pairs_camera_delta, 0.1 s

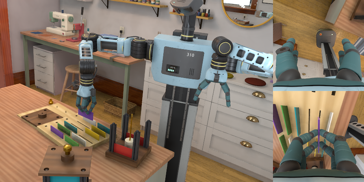R -243 93 1382, -9 93 37, 57 -25 78, 0, tips 19 -6 130, 19 8 131, -19 7 130, -19 -7 130. L 310 33 1183, -8 93 36, -96 -18 24, 112, tips 19 66 131, 19 -66 131, -19 -66 131, -19 66 131. Base. Camera 712, 8 -93 -36

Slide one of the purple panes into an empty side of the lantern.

R: position x=+30 y=-23 z=-32 rotation rx=+0.9 ry=-10.2 rz=-4.1 thumb thumb_x=+0 thumb_y=+20 thumb_z=-11 index index_x=+0 index_y=-31 index_z=-21 middle middle_x=+0 middle_y=-28 middle_z=-18 ring ring_x=+0 ring_y=+27 ring_z=-18 | L: position x=+0 y=+0 z=+0 rotation rx=+0.0 ry=+0.0 rz=+0.0 | base forward=+0 left=+0 turn_left=+0.0
